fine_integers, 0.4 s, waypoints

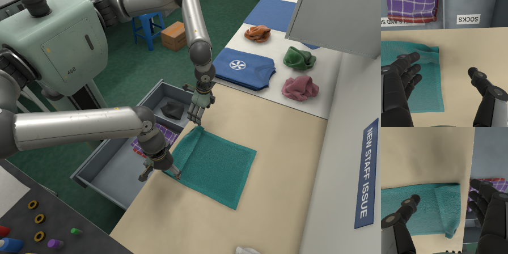R 565 -141 876, -1 6 -100, -100 1 1, 92, tips 0 -56 145, 23 53 147, 0 54 147, -23 54 147. L 560 165 884, -6 -1 -100, 10 99 -1, 88, tips 0 54 145, 23 -52 147, 0 -52 147, -23 -52 147. Base. Camera 832 -357 1592, -32 49 -81, 87 49 -4
56453,-14065,87582,-21891,22076,754,9160,0,-5571,14491,2303,5330,14704,0,5359,14686,-2303,5376,14682,55992,16514,88445,-1623,-30821,153,8827,0,5411,14508,2303,-5178,14683,0,-5186,14661,-2303,-5157,14650,0,0,0

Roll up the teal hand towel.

56191,-12468,87306,-21796,21962,431,9110,0,-5526,14469,2303,5363,14703,0,5363,14679,-2303,5399,14682,55783,14919,87763,-8861,-30094,-63,8857,0,5396,14451,2303,-5172,14655,0,-5225,14658,-2303,-5195,14648,-5,1,-1
